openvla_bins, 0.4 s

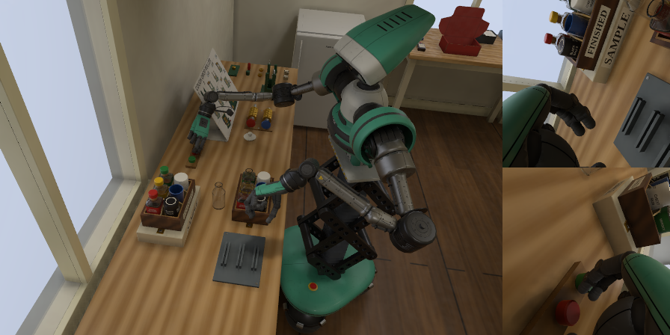R -240 -92 1621, -45 68 58, 5 67 -75, 45, tips 15 17 124, 24 77 125, 6 77 125, -10 40 66, -22 40 59. L 29 151 1152, -23 94 24, 91 30 -27, 38, tips 15 -20 124, 23 -73 125, 6 -73 125, -10 -40 66, -22 -39 59. Base. Camera 1061, 5 -75 -66

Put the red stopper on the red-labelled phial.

128 139 137 128 128 128 106 128 128 128 128 127 128 128 126 128 128 128 128 128 128 128 128 128 128 128 128 128 101 128 128 128 128 128 128 128 128 128 128 128 128 128 128 128 128 128 128
